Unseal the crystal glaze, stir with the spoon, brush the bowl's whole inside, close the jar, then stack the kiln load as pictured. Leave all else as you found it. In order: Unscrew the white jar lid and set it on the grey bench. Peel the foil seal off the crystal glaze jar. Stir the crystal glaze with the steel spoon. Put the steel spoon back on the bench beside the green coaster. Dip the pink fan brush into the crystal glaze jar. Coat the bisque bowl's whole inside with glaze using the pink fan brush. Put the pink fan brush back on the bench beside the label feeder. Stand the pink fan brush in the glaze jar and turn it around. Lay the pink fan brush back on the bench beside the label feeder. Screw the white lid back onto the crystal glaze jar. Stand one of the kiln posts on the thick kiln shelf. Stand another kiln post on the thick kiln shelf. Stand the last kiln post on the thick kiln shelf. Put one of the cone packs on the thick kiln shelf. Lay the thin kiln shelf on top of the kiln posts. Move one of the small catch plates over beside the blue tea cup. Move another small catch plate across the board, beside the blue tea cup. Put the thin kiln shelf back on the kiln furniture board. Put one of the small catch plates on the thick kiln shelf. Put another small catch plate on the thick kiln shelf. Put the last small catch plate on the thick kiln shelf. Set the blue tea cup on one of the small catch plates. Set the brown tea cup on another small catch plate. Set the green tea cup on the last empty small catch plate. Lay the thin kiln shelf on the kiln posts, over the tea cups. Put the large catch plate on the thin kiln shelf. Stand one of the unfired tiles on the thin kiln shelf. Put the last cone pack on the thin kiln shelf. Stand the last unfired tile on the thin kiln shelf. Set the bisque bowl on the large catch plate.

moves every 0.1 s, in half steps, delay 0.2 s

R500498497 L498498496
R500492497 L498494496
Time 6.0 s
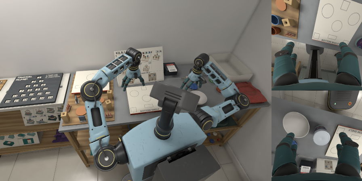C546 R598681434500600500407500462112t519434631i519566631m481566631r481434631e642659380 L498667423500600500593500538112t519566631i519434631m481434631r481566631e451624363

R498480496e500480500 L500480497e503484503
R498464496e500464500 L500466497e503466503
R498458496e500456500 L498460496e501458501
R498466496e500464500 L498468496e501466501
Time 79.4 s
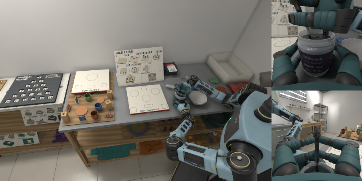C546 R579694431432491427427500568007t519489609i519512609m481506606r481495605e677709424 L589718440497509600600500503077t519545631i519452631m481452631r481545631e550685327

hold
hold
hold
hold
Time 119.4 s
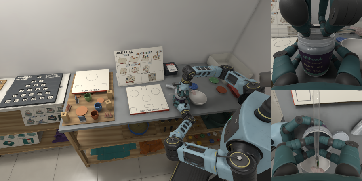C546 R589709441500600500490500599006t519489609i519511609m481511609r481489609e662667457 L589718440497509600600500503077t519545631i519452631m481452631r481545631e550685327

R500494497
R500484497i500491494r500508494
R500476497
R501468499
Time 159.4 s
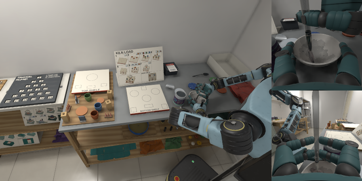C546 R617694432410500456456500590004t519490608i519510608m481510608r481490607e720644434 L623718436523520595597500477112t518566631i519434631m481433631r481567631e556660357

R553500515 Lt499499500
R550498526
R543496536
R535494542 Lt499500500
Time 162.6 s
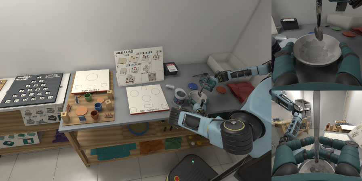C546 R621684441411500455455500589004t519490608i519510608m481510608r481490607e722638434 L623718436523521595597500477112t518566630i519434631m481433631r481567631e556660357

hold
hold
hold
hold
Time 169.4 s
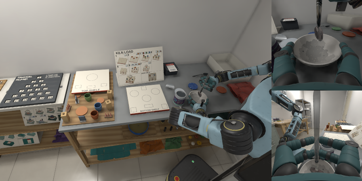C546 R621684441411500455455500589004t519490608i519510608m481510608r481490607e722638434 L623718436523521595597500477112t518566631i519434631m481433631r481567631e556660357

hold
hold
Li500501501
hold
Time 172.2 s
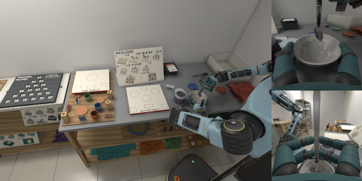C546 R621684441411500455455500589004t519490608i519510608m481510608r481490607e722638434 L623718436523521595597500477112t519566631i519434631m481433631r481567631e556660357

hold
hold
Li500502500
hold
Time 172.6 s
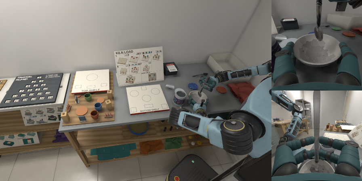C546 R621684441411500455455500589004t519490608i519510608m481510608r481490607e722638434 L623718436523521595597500477112t519566631i519434631m481433631r481567631e556660357

R486480498500498500500
R460446497500494500500
R429426493500490500500
R402430490501486499500e452518530 Li500502501
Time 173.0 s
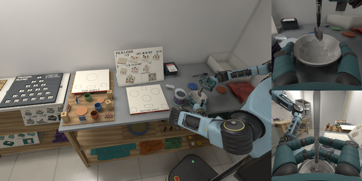C546 R620682441411500454454500589004t519490608i519510608m481510608r481490607e722638434 L623718436523521595597500477112t519566631i519434631m481433631r481567631e556660357

R385452491501486499500e428532538
R376472491501486499500
R382502491501488499500
R400534491501490499500
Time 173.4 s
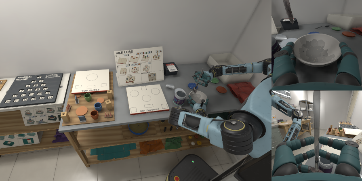C546 R602671440415500447447500585004t519490608i519510608m481510608r481490607e710642441 L623718436523521595597500477112t519566631i519434631m481433631r481567631e556660357

R430560491
R464574492500498500500 Lt499499500
R488572495t500504498m500491493r500508495 Li500501501
R500556497
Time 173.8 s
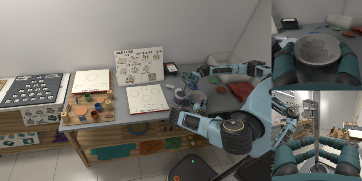C546 R585679438419500441441500581004t519490608i519510608m481510608r481490607e695651443 L622718436523521595597500477112t519566631i519434631m481433631r481567631e556660357

R500538497
R500530497
R500508497
R500478497
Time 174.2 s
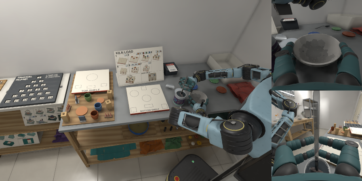C546 R585687438419500441441500581004t519489608i519510608m481510607r481489608e692655442 L623718436523521595597500477112t519566631i519434631m481433631r481567631e556660357

R500452497 Li500502501
R500442497
R500446500
R500454500t500505496m500492494r500509494
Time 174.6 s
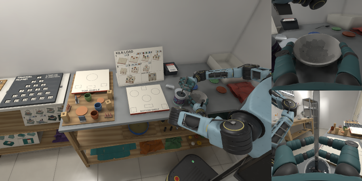C546 R585683438419501442442500581004t519489608i519510608m481510607r481489608e694652443 L623718436523521595597500477112t519566631i519434631m481433631r481567631e556660357

R499460499
R500464497
R500470497 Li500502500
hold
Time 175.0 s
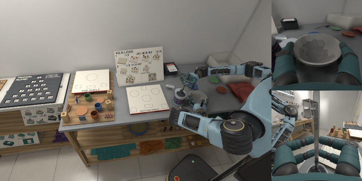C546 R585675438419501442442500581004t519490608i519510608m481510607r481489608e697649444 L623718436523521595597500477112t519566631i519434631m481433631r481567631e556660357

hold
Lt499500501
hold
hold
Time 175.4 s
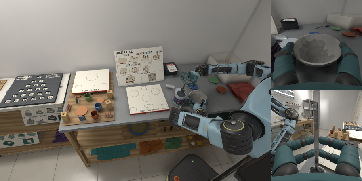C546 R585672438419501442442500581004t519490608i519510608m481510607r481489608e697648444 L623718436523521595597500477112t519566631i519434631m481433631r481567631e556660357

R540490498500492500500
R581484500500486500500 Lt499499500
R609490501500480500500
R616502502501476501500
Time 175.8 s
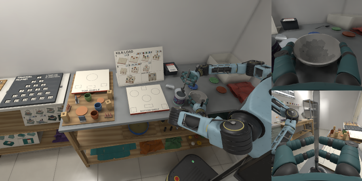C546 R588671438420500440440500580004t519490608i519510608m481510607r481489608e701646443 L622718436523521595597500477112t519567632i519434631m481433631r481567631e556660357

R613520502500474500500
R605536503500474500500
R591560501500474500500
R574574502500478500500
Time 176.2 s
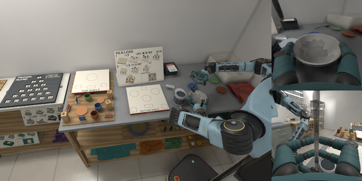C546 R609673439429501430430500571004t519490608i519510608m481510607r481489608e709642441 L623718436523521595597500477112t519566631i519434631m481433631r481567631e556660357

R547556499500484500500
Lt499499500i500501501
R504508496
hold
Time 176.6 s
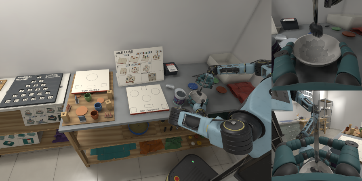C546 R621683439437500422422500563004t519490608i519510607m481510607r481489608e708645441 L623718436523521595597500477112t519566631i519434631m481433631r481567631e556660357

Li500502501
R499504499 Lt499500500
R495526503 Li500502501
R491552508
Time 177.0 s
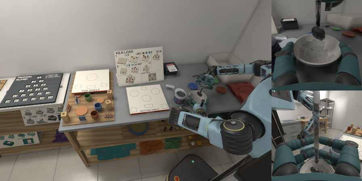C546 R622684439438501422422500562004t519490608i519510607m481510607r481489608e707645441 L623718436523521595597500477112t519566631i519434631m481433631r481567631e556660357

R486568512
R488568513
R494552513
R501532514t500506496m500493495r500509493
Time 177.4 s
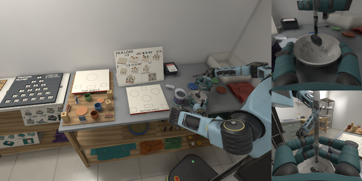C546 R620693441438500421421500562004t519490608i519510607m481510607r481489608e700652441 L623718436523521595597500477112t519566631i519434631m481433631r481567631e556660357

R513514512
R525502511
R533500508
R536498505
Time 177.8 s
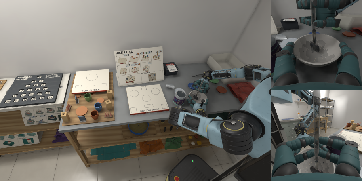C546 R621699444438500421421500562004t519490608i519510607m481510608r481489608e697654441 L623718436523521595597500477112t519566631i519434631m481433631r481567631e556660357

R532498494
R524498482 Li500502500
R513500471
R502502464
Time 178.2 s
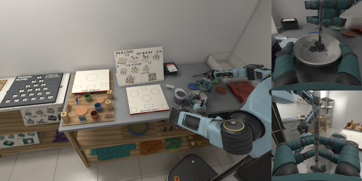C546 R627698444438500422422500562004t519490608i519510607m481510608r481490608e701652440 L623718436523521595597500477112t519566631i519434631m481433631r481567631e556660357

R492502464
R485502463
R478500467
R474500472
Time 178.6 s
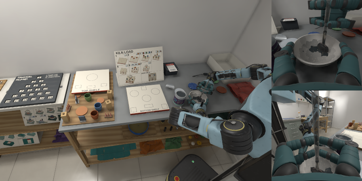C546 R627699439438501422422500562004t519490608i519510608m481511608r481490607e704651439 L623718436523521595597500477112t519566631i519434631m481433631r481567631e556660357

R469498478
R467496483
R464496489
R464496498
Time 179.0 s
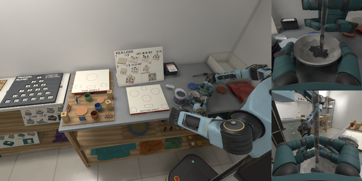C546 R622699434438501421421500562004t519490608i519510608m481510608r481490607e703652439 L623718436523521595597500477112t519566631i519434631m481433631r481567631e556660357

R472498510
R481498521 Li500502501
R493500529
R503500532
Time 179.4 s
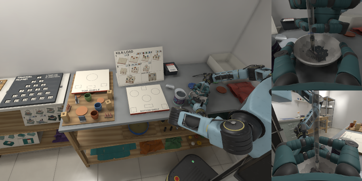C546 R616699435438501421421500562004t519490608i519510608m481510608r481490607e699654440 L623718436523521595597500477112t519566631i519434631m481433631r481567631e556660357

R510500533
R512496535
R513490536
R516486539 Li500501501
